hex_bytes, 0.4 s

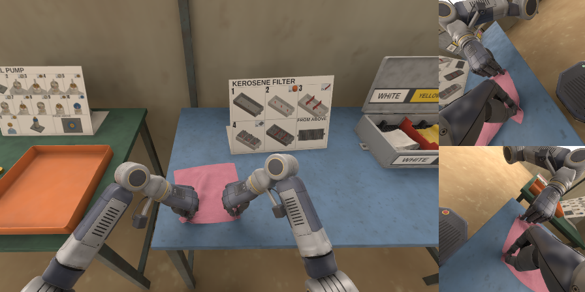R 48 599 291, 0 100 0, -100 0 -8, 0, tips 14 38 125, 17 52 126, 7 44 66, -10 40 59, -21 40 53. L -100 599 279, 0 100 0, -100 0 -8, 0, tips 11 -43 124, 17 -50 125, 6 -44 67, -10 -41 59, -21 -40 54. Base. Head 0 45. Camera 615, 0 71 71, 100 0 0

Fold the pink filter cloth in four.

7E27EC705800800800FF88008008008007F27F580080D7E87FA80B7F47FB80D7E27DF8086FE800800800FFF8017F37F98048107FB8007F27E27FB7F07E37FC7F07E2800800800800800
